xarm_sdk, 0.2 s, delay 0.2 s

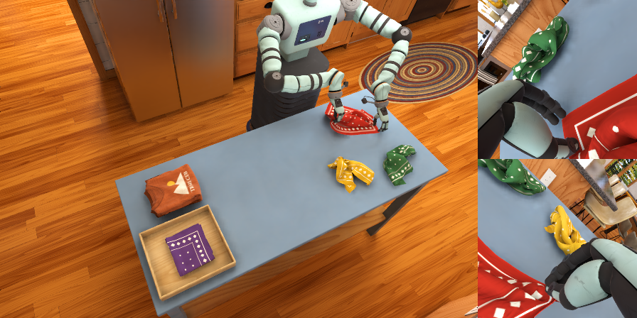R 500 -84 950, 0 1 -100, 98 -18 -1, 0, tips 13 39 101, 17 45 104, 4 46 104. L 583 153 859, 1 0 -100, -100 3 -1, 28, tips 13 -19 104, 17 -60 106, 3 -60 106. Base. Camera 1203 -996 2098, -50 27 -82, 45 89 3
right.set_servo_cartesian([500.5, -84.4, 949.5, -179.7, -0.4, 79.7])
right.set_gripper_position(0)
right.move_thumb(12.6, 38.8, 101.4)
right.move_index(16.8, 44.7, 103.7)
right.move_middle(3.7, 46.4, 104.0)
left.set_servo_cartesian([583.0, 152.6, 859.4, -179.3, 0.1, -91.8])
left.set_gripper_position(298)
left.move_thumb(12.6, -19.3, 104.1)
left.move_index(17.5, -59.8, 105.7)
left.move_middle(3.5, -60.5, 105.7)
base.move(0.0, 0.0, 0.0)

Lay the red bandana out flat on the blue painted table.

right.set_servo_cartesian([500.3, -84.6, 949.5, -179.7, -0.3, 79.7])
right.move_thumb(14.6, 49.3, 96.6)
right.move_index(16.6, 35.8, 99.7)
right.move_middle(3.3, 43.0, 102.7)
left.set_servo_cartesian([583.1, 152.8, 852.2, -179.3, 0.1, -92.3])
left.set_gripper_position(309)
left.move_thumb(12.8, -18.8, 104.0)
left.move_index(17.5, -60.2, 105.7)
left.move_middle(3.5, -60.4, 105.8)
base.move(0.0, 0.1, 0.0)
